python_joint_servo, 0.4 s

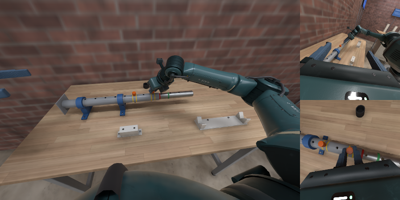R joints 79 50 -72 114 -118 75 47, 531 -166 122, 56 18 -81, 28 -96 -2, 19. L joints 36 45 7 96 -53 88 -44, 441 263 294, 14 -99 -7, -99 -14 1, 110. Torso joints 355. Base. Camera 109 -24 432, 73 -22 -65, -28 -96 0
right.servo_j([1.371, 0.873, -1.262, 1.982, -2.065, 1.310, 0.823])
right.gripper.move(0.019)
left.servo_j([0.623, 0.787, 0.126, 1.681, -0.923, 1.533, -0.762])
left.gripper.move(0.110)
torso.move(0.355)
base.move(0.000, 0.000, 0.000)

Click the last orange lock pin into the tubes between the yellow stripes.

right.servo_j([1.340, 0.871, -1.279, 1.972, -2.086, 1.286, 0.823])
right.gripper.move(0.000)
left.servo_j([0.629, 0.786, 0.121, 1.676, -0.925, 1.533, -0.761])
